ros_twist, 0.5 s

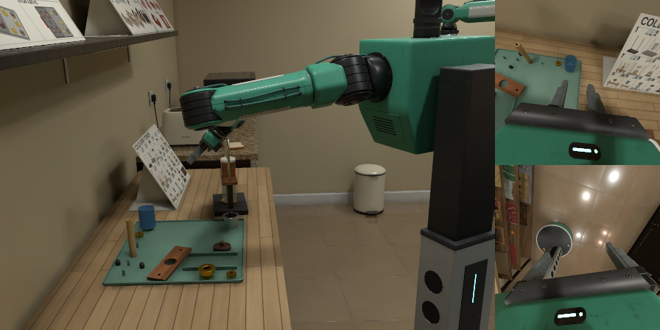R 374 -445 1349, 0 0 -100, 0 -100 0, 110. L 558 535 1105, 34 62 -71, 88 -48 0, 38. Camera -974 1066 1555, 86 -42 -29, -44 -90 -3

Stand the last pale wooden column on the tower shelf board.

right_twist: {linear: {x: 0.000, y: 0.001, z: 0.000}, angular: {x: 0.00, y: 0.00, z: 0.00}}
right_gripper: {position: 0.110}
left_twist: {linear: {x: -0.148, y: 0.207, z: -0.089}, angular: {x: 0.00, y: 0.00, z: 0.03}}
left_gripper: {position: 0.038}
